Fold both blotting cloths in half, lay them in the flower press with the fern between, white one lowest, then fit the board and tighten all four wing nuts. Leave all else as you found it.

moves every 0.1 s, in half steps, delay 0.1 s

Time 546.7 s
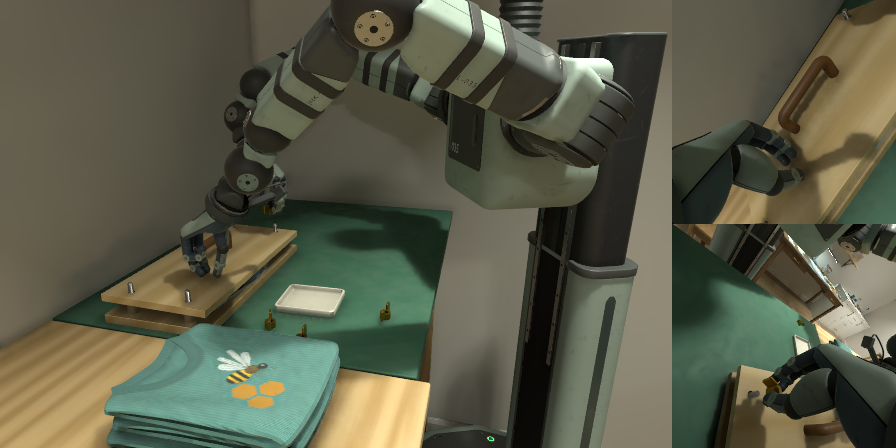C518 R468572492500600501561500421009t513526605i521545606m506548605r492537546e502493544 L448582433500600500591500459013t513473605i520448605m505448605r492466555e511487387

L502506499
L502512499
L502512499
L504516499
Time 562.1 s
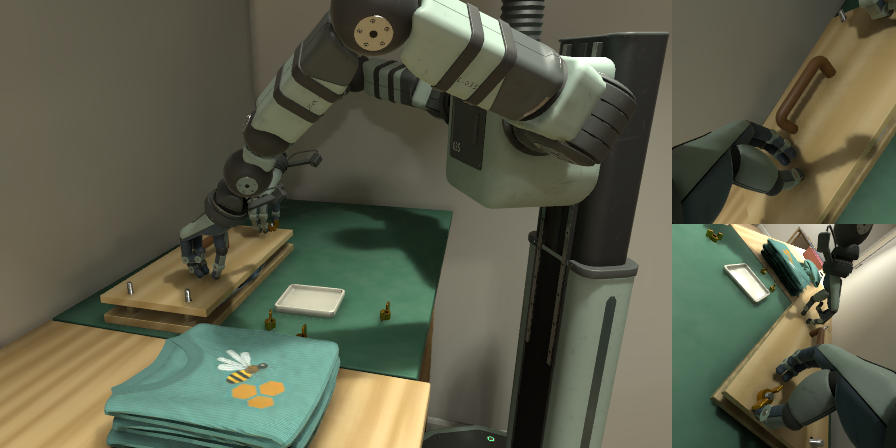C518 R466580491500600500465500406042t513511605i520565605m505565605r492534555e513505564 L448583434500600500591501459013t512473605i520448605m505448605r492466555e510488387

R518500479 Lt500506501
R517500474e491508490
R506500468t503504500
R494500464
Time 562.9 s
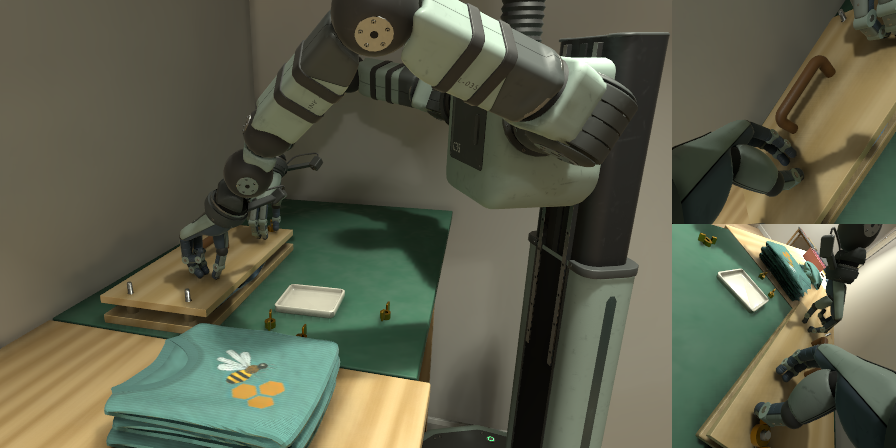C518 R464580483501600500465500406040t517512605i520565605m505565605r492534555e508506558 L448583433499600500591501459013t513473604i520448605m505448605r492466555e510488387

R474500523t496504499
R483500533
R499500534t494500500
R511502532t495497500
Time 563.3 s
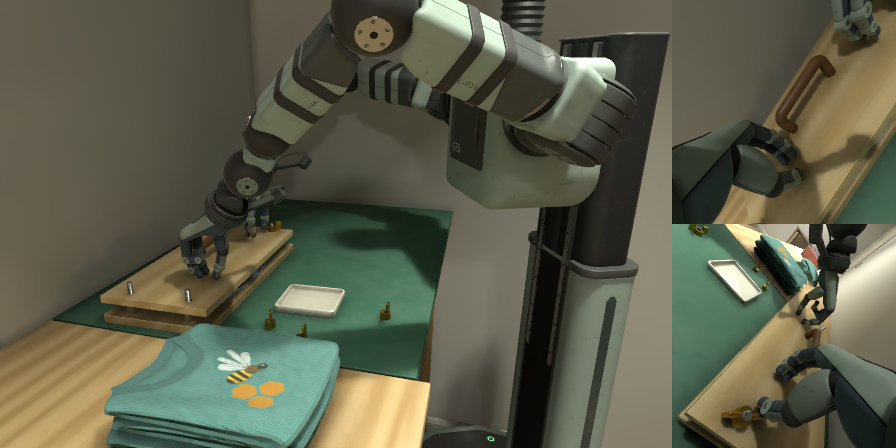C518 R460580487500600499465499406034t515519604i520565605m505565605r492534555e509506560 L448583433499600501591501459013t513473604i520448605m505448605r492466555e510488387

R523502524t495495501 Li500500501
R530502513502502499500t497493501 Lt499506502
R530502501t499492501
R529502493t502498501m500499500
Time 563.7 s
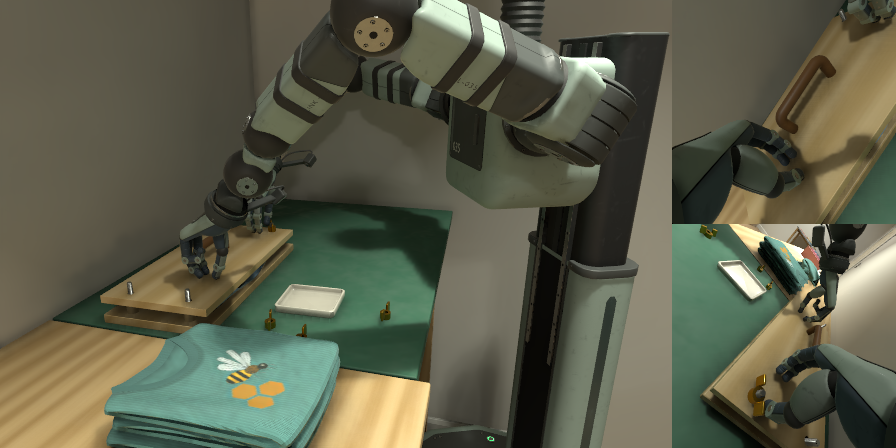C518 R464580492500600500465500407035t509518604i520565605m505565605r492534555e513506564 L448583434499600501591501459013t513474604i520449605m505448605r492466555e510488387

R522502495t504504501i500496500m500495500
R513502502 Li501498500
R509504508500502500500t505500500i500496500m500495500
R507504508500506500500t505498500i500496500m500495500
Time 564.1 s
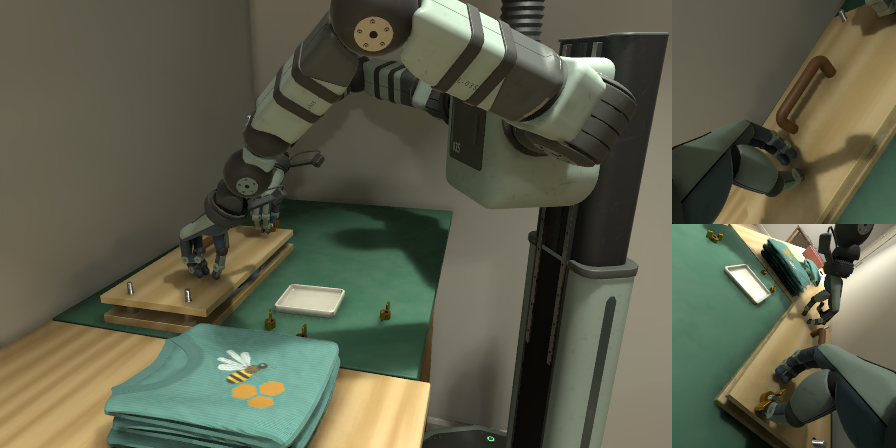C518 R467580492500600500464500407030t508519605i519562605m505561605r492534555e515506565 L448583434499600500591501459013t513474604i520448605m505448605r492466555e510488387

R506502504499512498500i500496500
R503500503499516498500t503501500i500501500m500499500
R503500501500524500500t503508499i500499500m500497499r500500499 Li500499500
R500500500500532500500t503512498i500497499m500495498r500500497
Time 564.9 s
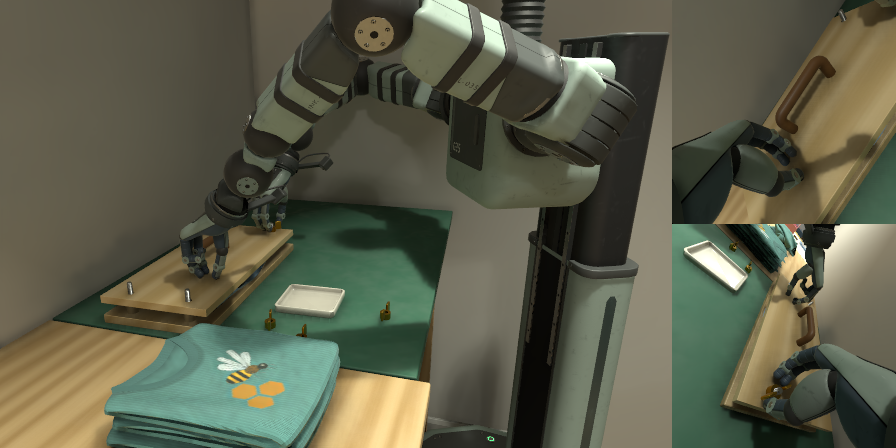C518 R467581493501600499433500425023t511522604i520557605m506558605r492534552e517507567 L448583434499600500591501459013t512473604i520447605m505448605r492466555e510488387

R501500496500536500500t502507499m499495499r500500498
R499500496502538499500t503510498i500497499m499494498r500500498
R499500496502538499500t503512497i500496499m499493498r500500498
R499500496500538500500t504513497i500496499m500492497r500501498
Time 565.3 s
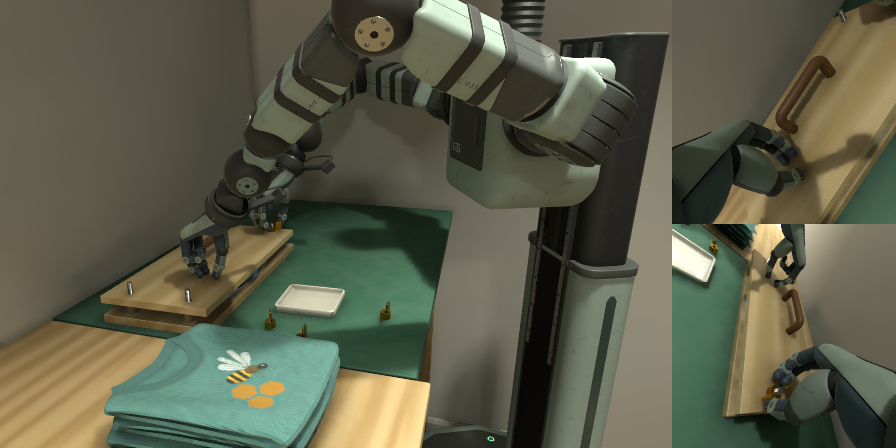C518 R467581493501600500416501446020t510523604i520555604m505557605r492534550e514505564 L448583434499600500591501459013t512473604i520448605m505448605r492466555e510488387

R499500496500538500500r500501498
R499500498500538500500t505513497
R499500496500538500500i500498500m499491498r500501499
R499500496502538499500t506513497
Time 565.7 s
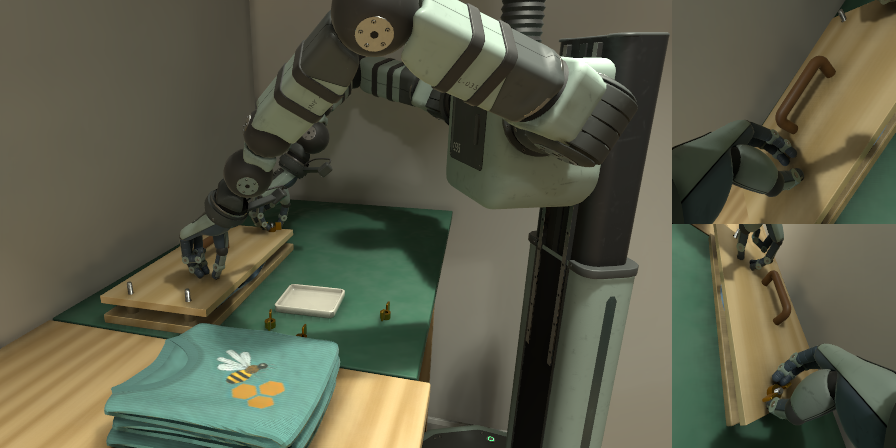C518 R467581493501600499404500471017t508525604i520552604m507557605r492535548e508502558 L448583434500600500591501459013t513473604i520448605m505448605r492466555e510488387

R497498497502538499500
R497500499500538500500
R497500499500540500500t507511498m498491497r500501499
R497500499500540500500t508508499i500501501m498492498
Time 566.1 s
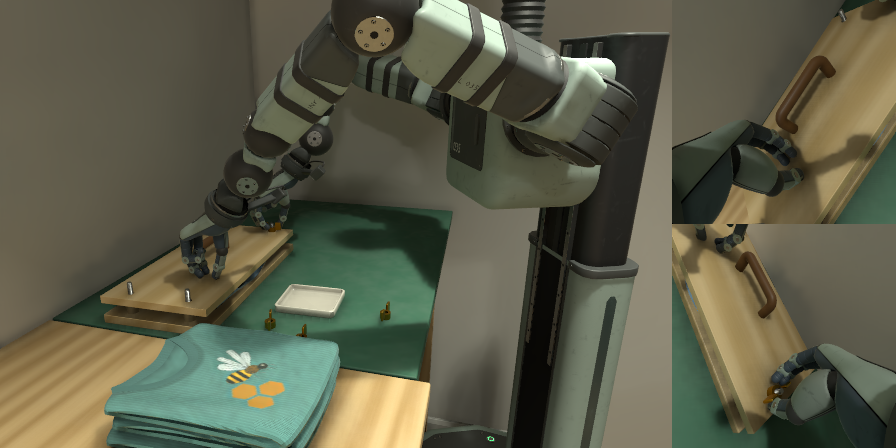C518 R467581493500600500400500497016t506525603i520550604m507558606r492536547e502497546 L448583433499600500591501459013t513473604i520448605m505448605r492466555e510488388

R497500499500540500500t508506499i500502501m498493498e475472430
R498498501500540500500t508505500i500503501m498494498r500499501e481466428
R498498501500540500500t509504500m498495498r500499502e484466427
R498498501500540500500r500499503e489470428
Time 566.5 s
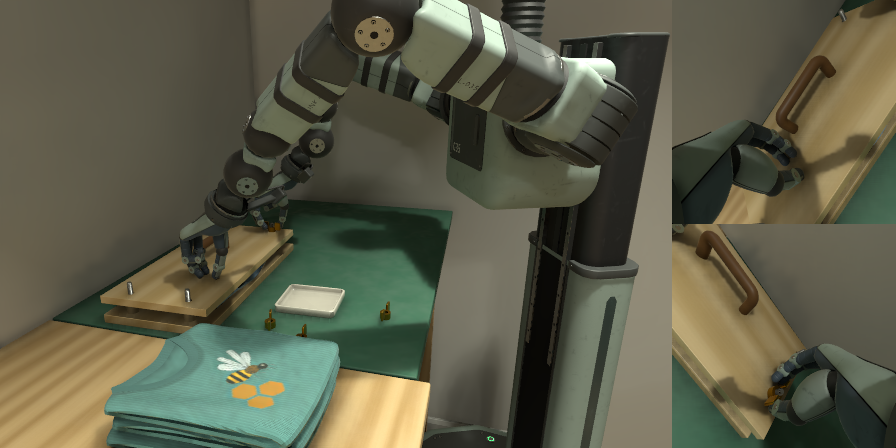C518 R467581493500600499403500524019t503524604i520552605m508558606r492536547e498491532 L448583433500600500591501459013t513473604i520448605m505448605r492466555e510488388

R501498502502540499500t510503500i500501500r500499503e493472429
R501498502502540499500i500501500m497495499r500499503e497476434
R501498502500540500500t511502501m497495499r500499503e498480437
R501498502500540500500t512504501m497494498e500482443
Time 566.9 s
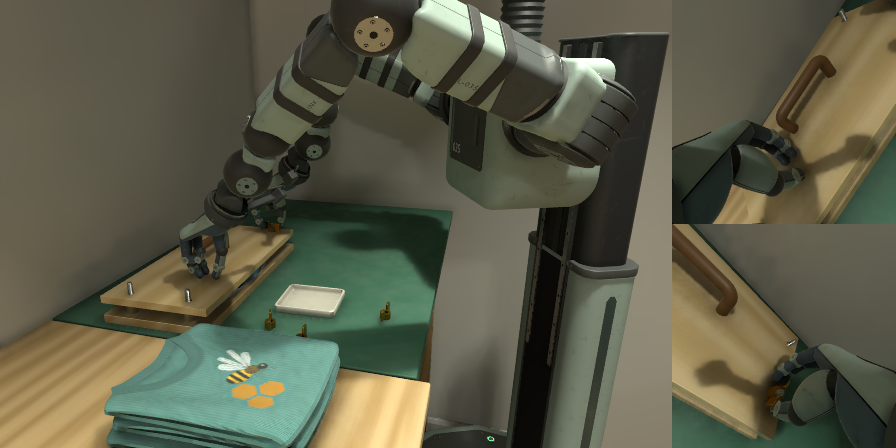C518 R466581492500600500413500549019t500524603i520554605m508558606r492534551e497486519 L448583433500600501591501459013t513473604i520448605m505448605r492466555e510488387

R501500502501528497500t513506501i500498500m497493498r500501500
R503500501501514497500i500499500m497494498r500501499 Lt498507501
Rt514504501
R503500503t514503501m496495498
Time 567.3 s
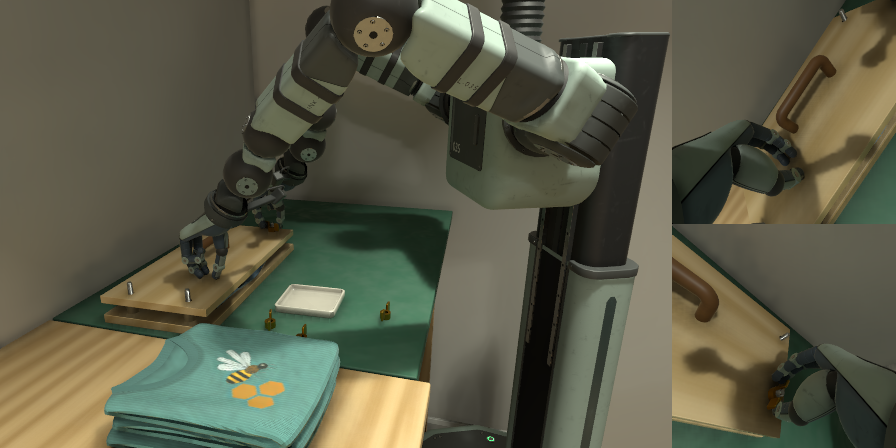C518 R466581492500600500421500561018t498525603i520553605m509558607r492535551e497484515 L448583433500600501591501459013t513473604i520448605m505448605r492466555e510488387

Rt514502501i500501500r500499501 L507520496
R503498503501492497500e506488500 L509504495t497506502
R503498503501478497500t513502501m497495498e512480504 L508480493
R506492504502462499500t513502502m498496499r500500501 L510444491500494500500
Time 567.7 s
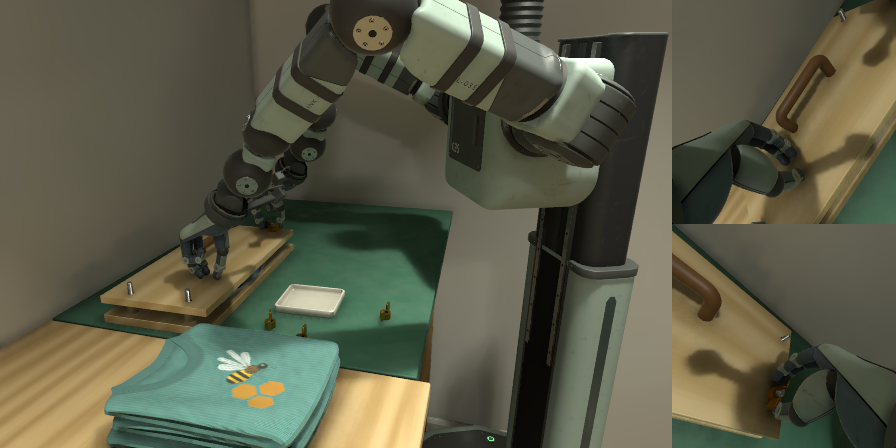C518 R466581493500600500416500554020t500523603i520554605m507557606r492534552e498482515 L448582433501600500591499459017t511478606i520448605m505448605r492466555e511487387

R508484504502450499500t512501501i500501500m498498499r500500502 L515412487501488502500t500498500
R509466501500442500500t510497501i500505500m498502499r500500503 L530416469498484501500t502495499
R511448496500440500500t508496500i500506500m499503499 L546436447498482501500
R524452475499440498500m499503499 L557464429500482500500
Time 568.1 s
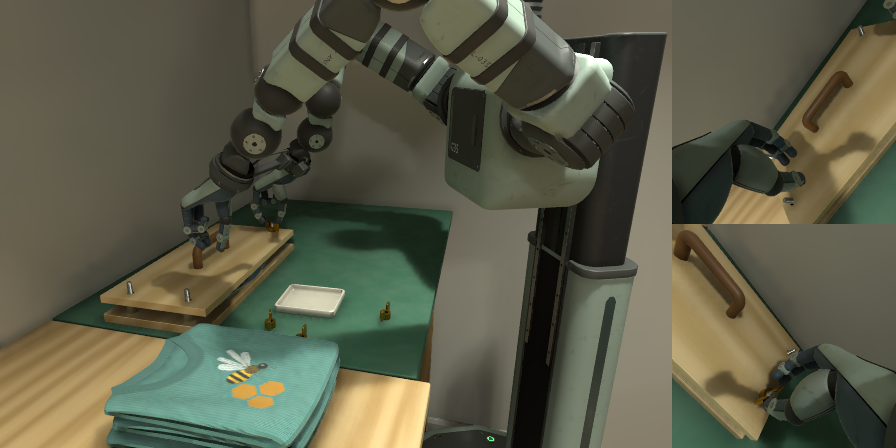C518 R467575493500600500401500516025t512521604i520557605m506558605r492534555e505477531 L454565426500600500595500469015t512475605i520448605m505448605r492466555e520474382

R536468450499440498500t501498500 L560486419500482500500
R543484433500440500500 L560498415499482498500
R548494427500438500500 L561500417499484498500
R552500428500438500500m500499500 L564498418500484500500e558500433
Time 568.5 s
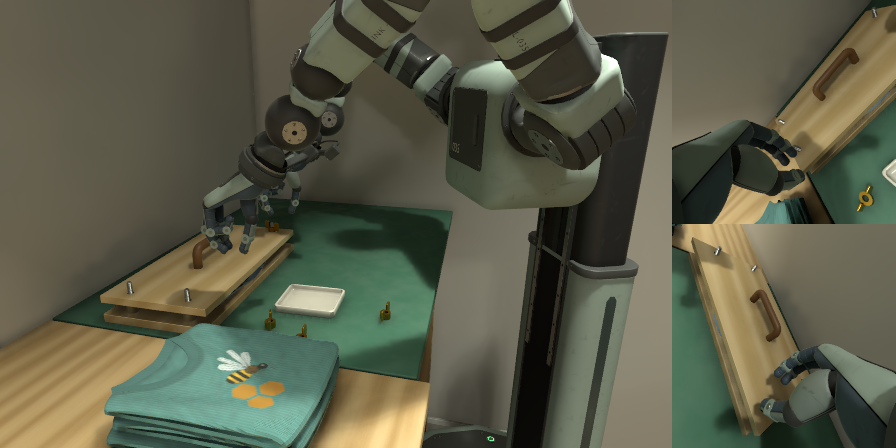C518 R475570481501600500404501471029t513519604i520560605m505560605r492534555e509476538 L467564409500600500598500481014t512474605i520448605m505448605r492466555e532470369

R554500427500440500500 L566498419500484500500
R552500428500440500500 L564496418499484498500
R552500428499438498500 L560496421499484498500
R551500431499438498500e480522492 L550498435500486500500
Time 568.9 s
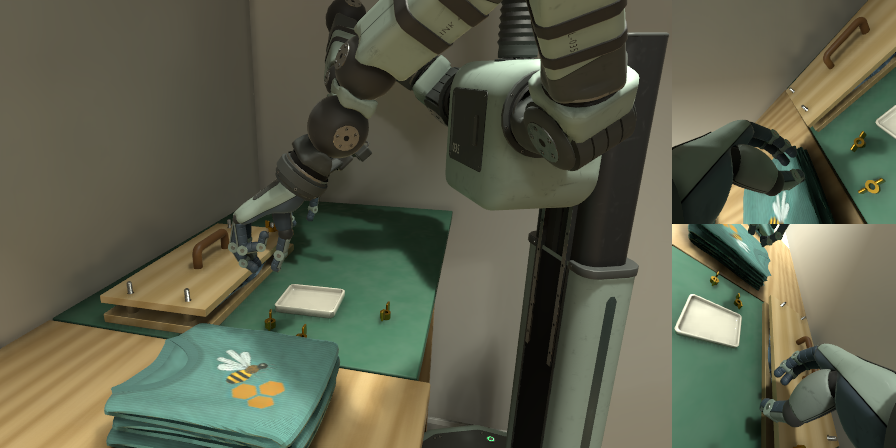C518 R487570465501600501427501432028t513519604i520560605m505559605r492534555e507478537 L480563392501600500600499493014t512474605i520448605m505448605r492466555e547471355

R551500431500438500500e475522483 L538500454500490500500
R551502431500440500500 L522500476
R550502429500440500500
R551500431500438500500 L502498499
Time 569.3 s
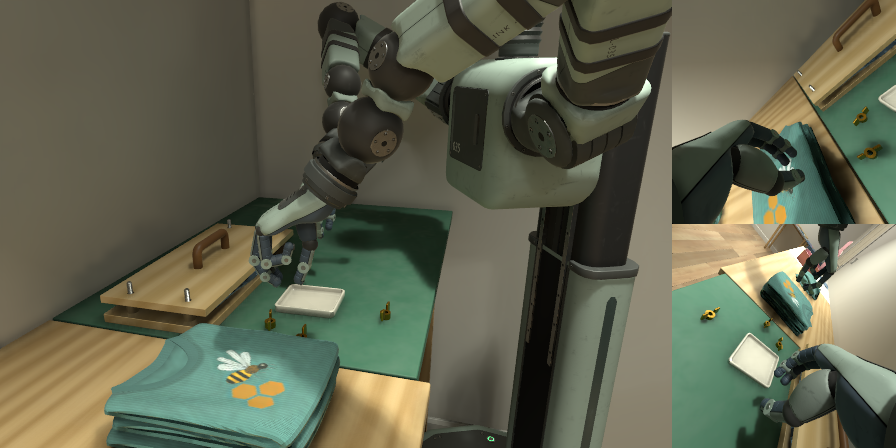C518 R499570448500600501469501405028t513519604i520560605m505559605r492534555e502481530 L485563386501600501600499497014t512474605i520448605m505448605r492466555e554472350

R551498431499438498500
R551498431497440499500
R551500431498440501500
R551500431500440500500
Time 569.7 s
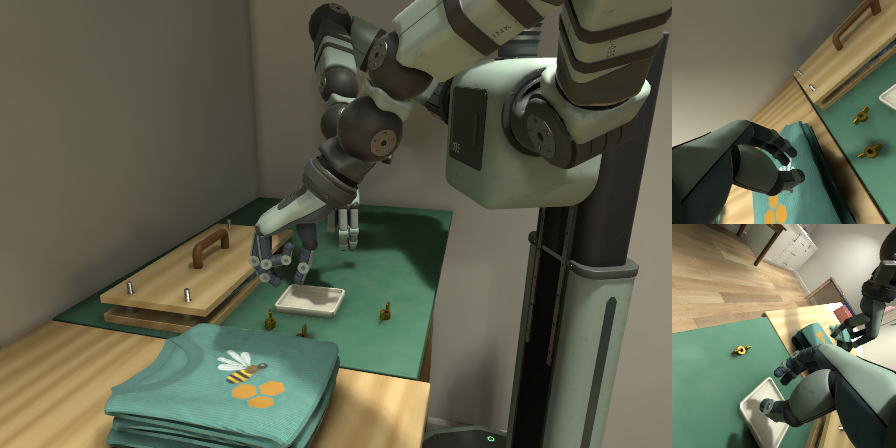C518 R510570433501600501515501401028t513519604i520560605m505559605r492534555e498483517 L485563386501600500600499497014t512474605i520448605m505448605r492466555e554472350

R551502431500440500500e489516422
R545512439500440500500e490524423
R536524455500440500500
R523532474499450498500
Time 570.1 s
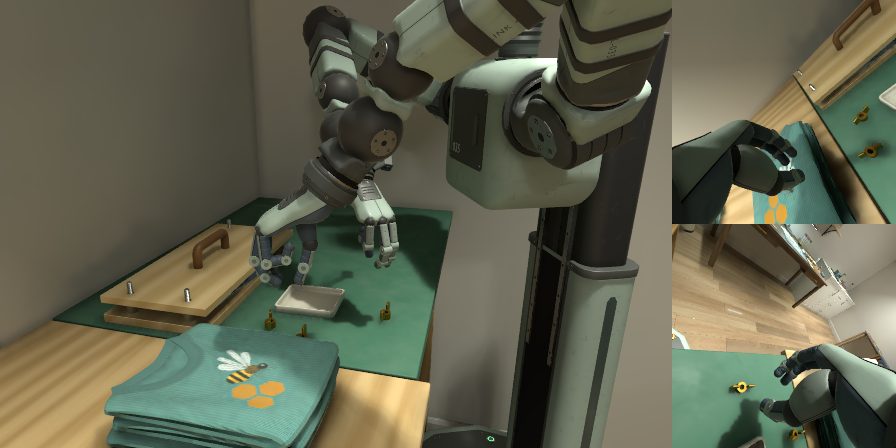C518 R518573422500600501552501414028t513519604i520560605m505559605r492534555e496487501 L485563386501600500600499497014t512474605i520448605m505448605r492466555e554472350

R510536491497464499500
R503526501498480501500
R501510504
hold
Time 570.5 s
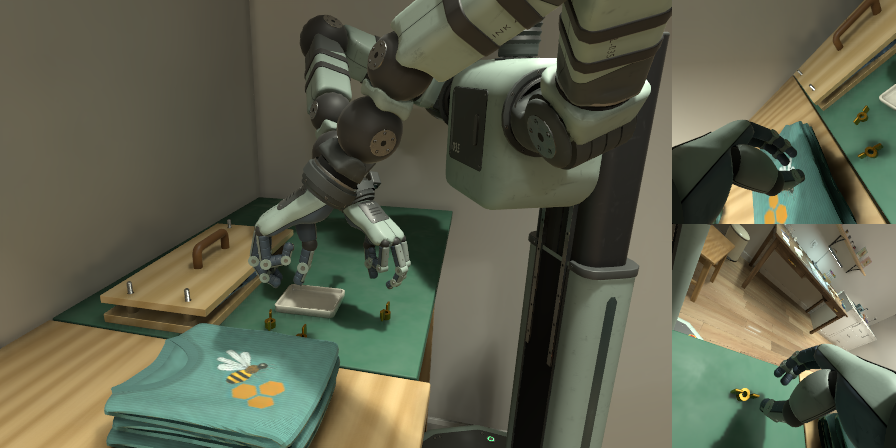C518 R519578420501600500566500425028t513519604i520560605m505559605r492534555e496490495 L485563386501600500600499497014t512474605i520448605m505448605r492466555e554472350

R503498501500500500500
hold
hold
hold
R501500504 L501498504
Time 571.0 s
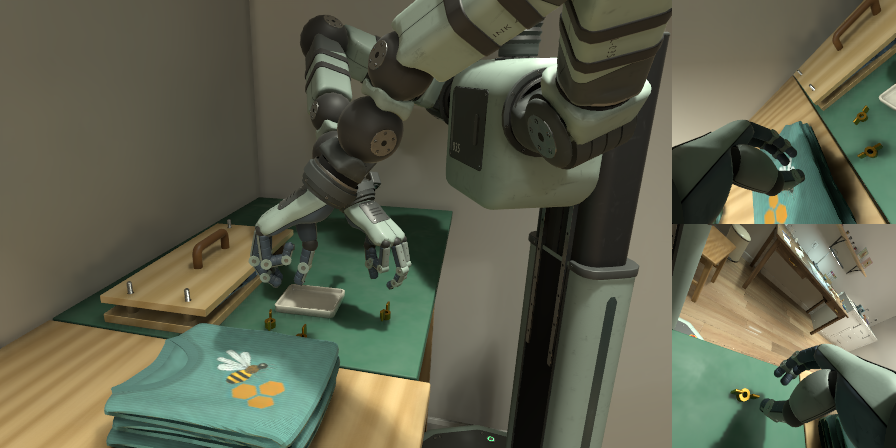C518 R519578420501600500566500425028t513519604i520560605m505559605r492534555e496490495 L485563386501600500600499497014t512474605i520448605m505448605r492466555e554472350

R500500506 L502498506
L502498506
hold
R501498504
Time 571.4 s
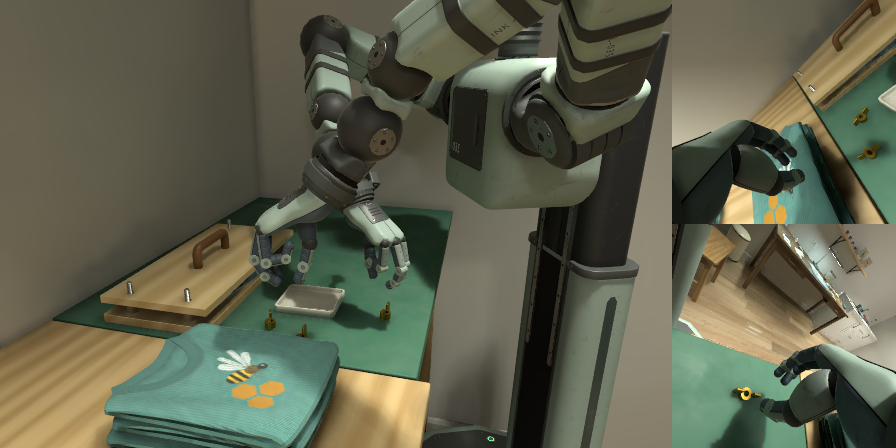C518 R518578421501600500566500425028t513519604i520560605m505559605r492534555e496490496 L485563386501600500600499497014t512474605i520448605m505448605r492466555e554472351

hold
R503502503500498500500
R505514503501492502500
R508528504501484502500
R508542506498480501500
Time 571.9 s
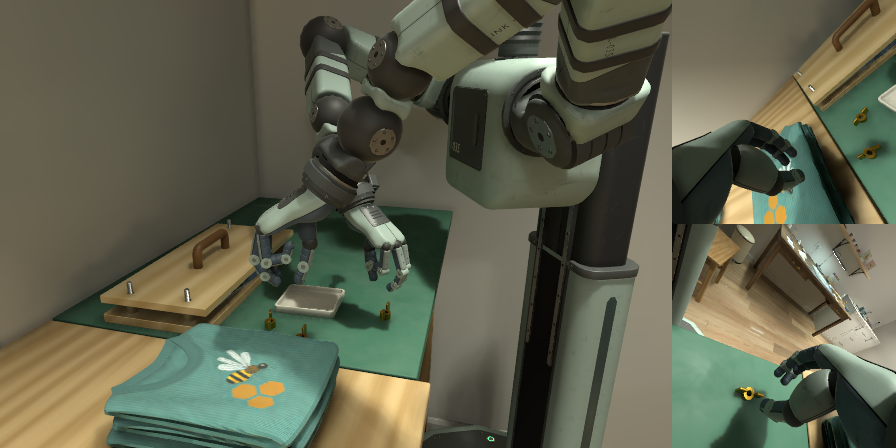C518 R519581421500600501570500429028t513519604i520560605m505559605r492534555e496492494 L485563386501600500600499497014t512474605i520448605m505448605r492466555e554472351

R508548506498480501500
R506548506501488502500
R504540505
R501522502
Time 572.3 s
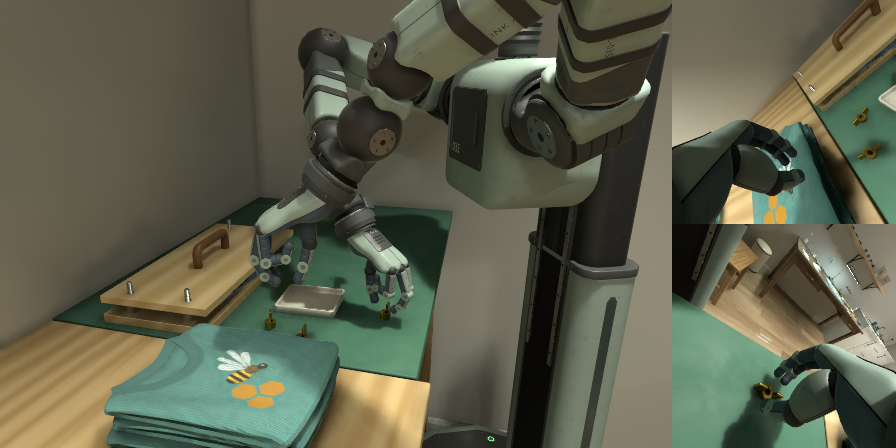C518 R520591422500600501577501436028t513519604i520560605m505559605r492534555e495497489 L485563386501600500600499497014t512474605i520448605m505448605r492466555e553472351

hold
hold
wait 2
R503500501498498501500
R503504503
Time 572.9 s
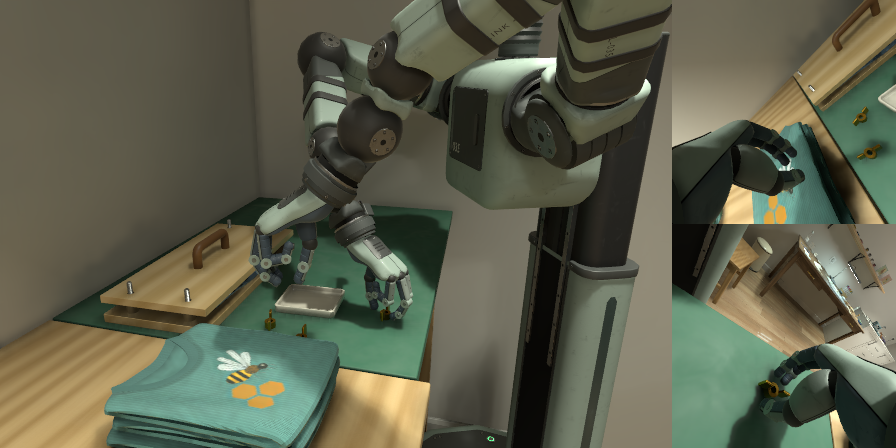C518 R520592421500600500577500436028t513519604i520560605m505559605r492534555e495498489 L485563386501600500600499497014t512474605i520448605m505448605r492466555e554472351

R505508503499498498500
R503510503
R503510501
R501498502t500503500i500498500m500497500
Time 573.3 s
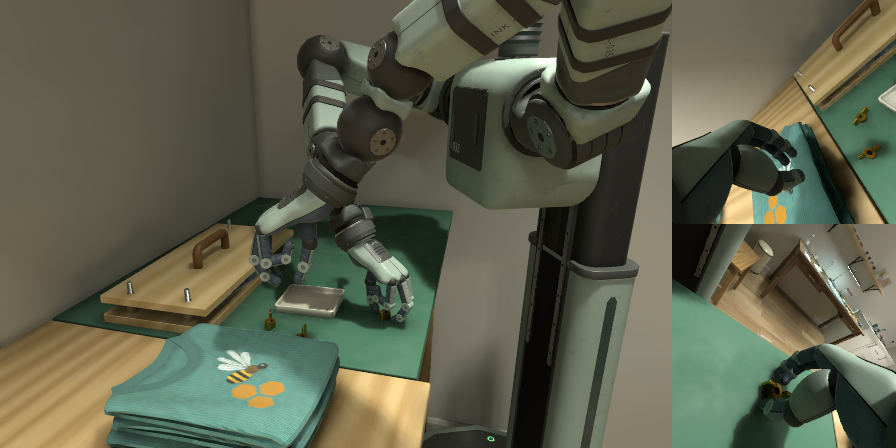C518 R520593422501600500577499437029t513518604i520559605m505559605r492534555e494499489 L485563386501600500600499497014t512474605i520448605m505448605r492466555e553472351

Rt500505500i500496500m500496500
hold
R503500501t500504500i500496500m500496500
Rt500504500i500496500m500496500
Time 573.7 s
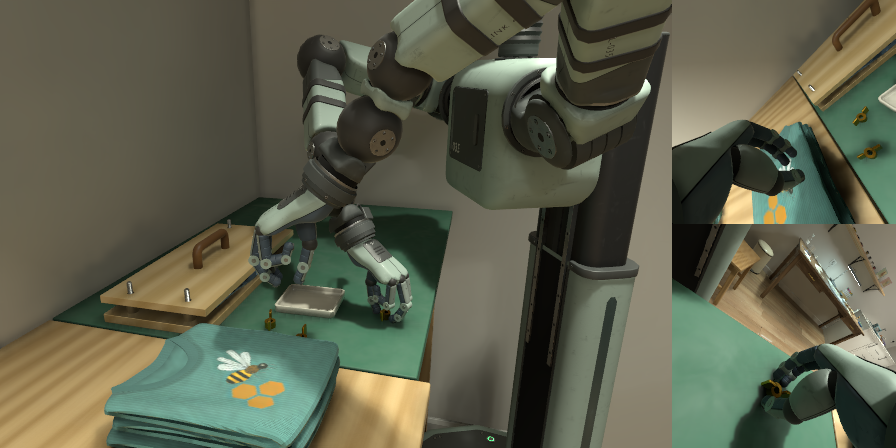C518 R520593422500600500577500437021t513522604i520556605m505555605r492534555e494499489 L485563386501600500600499497014t512474605i520448605m505448605r492466555e553472351

Rm500496500
Rt500504500i500496500m500496500
Rt500505500i500496500m500496500
Rm500496501
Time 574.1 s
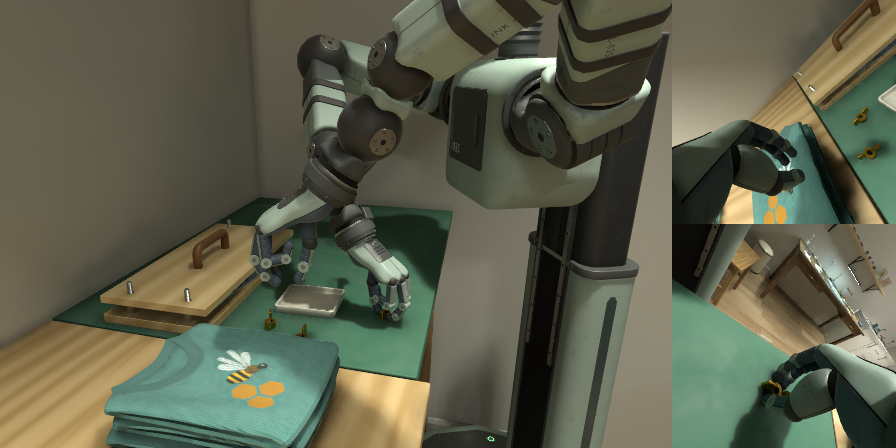C518 R520593422500600500577500437014t513525605i520551605m505551605r492534555e494499489 L485563386501600500600499497014t512474605i520448605m505448605r492466555e554472351

Rt500502499i500496500m500501500
Ri500496500
Ri500496500
Rt500505499i500500499m500497499
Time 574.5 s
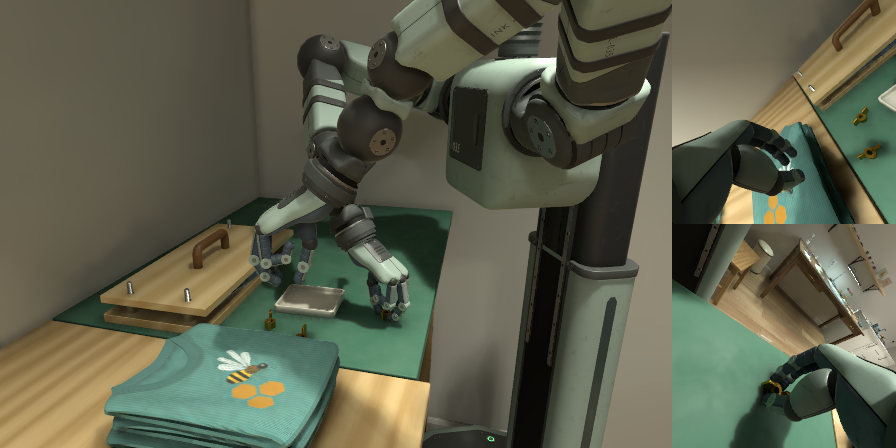C518 R520593421500600500577500437012t513525604i520548606m505551605r492534555e494499489 L485563386501600500600499497014t512474605i520448605m505448605r492466555e554472351

Rt500511498i499498499m500495499r500500499
Rt501512497i499497498m500494498r500500497
Rt501510498i499497499m500496499
Rt501510497i499496498m500495498
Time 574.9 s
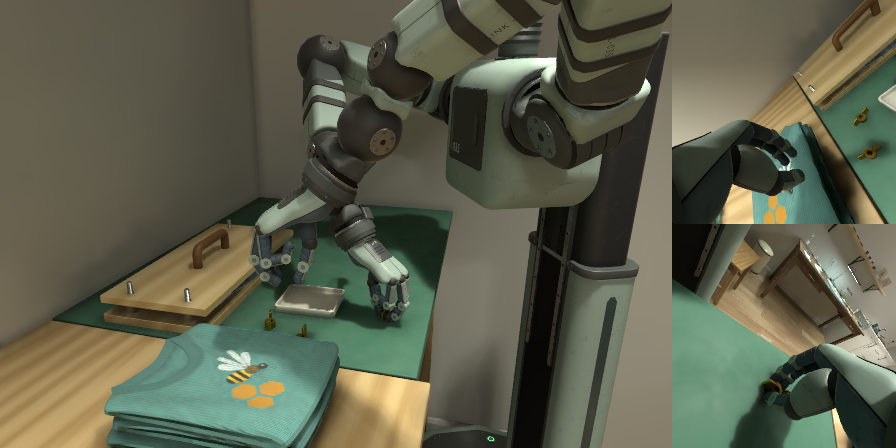C518 R520593422500600500577500437009t513527604i520548605m505550605r492534553e494499489 L485563386501600500600499497014t512474605i520448605m505448605r492466555e553472351

Rr500500498
R501484502t501511497i499495499m500494498r500500498
R501458504r500500498
R499432504500502500500m499494497r500500498 L494498513500502500500
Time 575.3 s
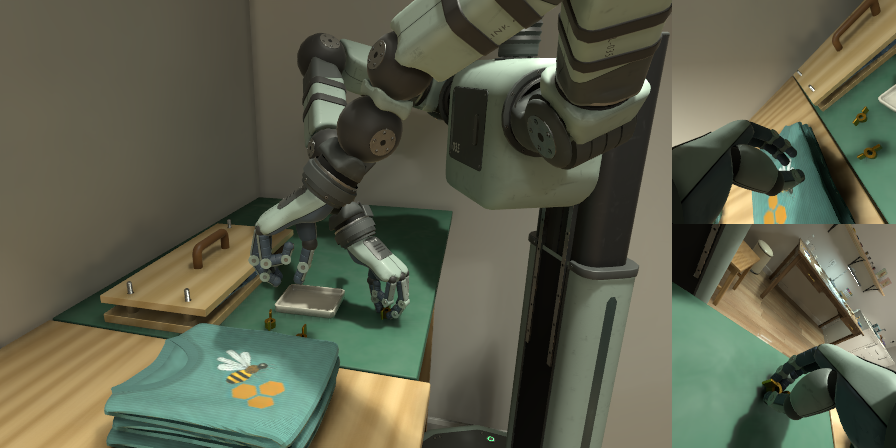C518 R520590422500600500577500437009t513527605i519548605m506550606r492534551e495496490 L485563386501600500600499497014t512474605i520448605m505448605r492466555e554472351

R496412508500506500500i499495498m499493497r500500498 L481498532500506500500
R481412525500512500500r500501498 L463498554500508500500
R459426547500518500500t500512496r500501498 L450500571500512500500
R441452564499518498500e500476584 L443500582498514501500
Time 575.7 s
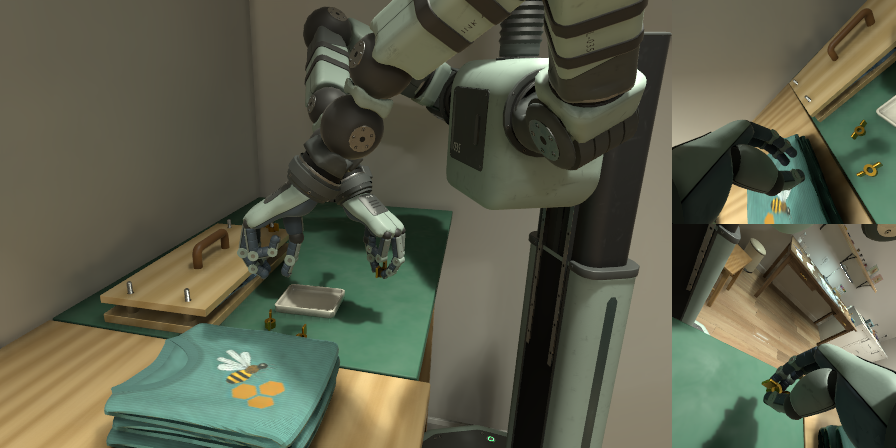C518 R516572426500600500572500430009t513527605i519548605m505550605r492535548e497484501 L478563396501600500600499491014t512474605i520448605m505448605r492466555e543470359

R429480574499518498500r500501499e498494583 L440500585501514502500
R425498579500518500500i499494498m500493497e500502578 L441500583501514502500
R425500579500516500500t501513496 L443500582500514500500
R425500579500516500500 L443498582500514500500
